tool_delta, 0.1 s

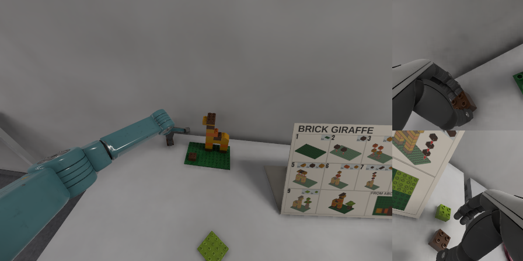R 736 478 137, 0 100 0, 52 0 85, 62, tips 16 8 125, 21 85 126, 4 85 126. L -122 527 519, 0 100 0, 19 0 -98, 25, tips 16 -26 124, 20 -66 125, 3 -66 125. Base. Head 2 42. Camera 547, 0 67 74, 100 0 0

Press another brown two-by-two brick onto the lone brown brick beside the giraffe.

Rt500500500i500500500m500500500 L500500500500500500485t504468488i500522492m501511496 B500500500 E500500
